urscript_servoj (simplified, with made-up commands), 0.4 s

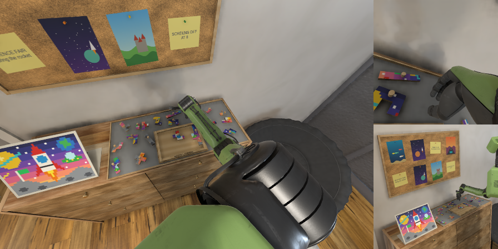R joints 18 27 83 -75 45, 552 -424 64, 0 -1 -100, 67 -74 1, 18, tips 15 30 125, 24 63 126, 6 63 125, -10 40 66. Torso joints 914. Base. Head -40 52. Camera 107 -49 712, 47 -39 -79, -64 -77 0
servoj([0.3091, 0.4756, 1.4480, -1.3054, 0.7865])
rq_move(206)
set_thumb([0.015, 0.030, 0.125])
set_index([0.024, 0.063, 0.126])
set_middle([0.006, 0.063, 0.125])
set_ring([-0.010, 0.040, 0.066])
set_torso([0.914])
set_base([0.000, 0.000, 0.0000])
set_head([-0.6960, 0.9079])

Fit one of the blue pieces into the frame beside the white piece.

servoj([0.3094, 0.4740, 1.4488, -1.3056, 0.7859])
rq_move(205)
set_ring([-0.010, 0.040, 0.065])
set_base([0.000, 0.000, 0.0208])
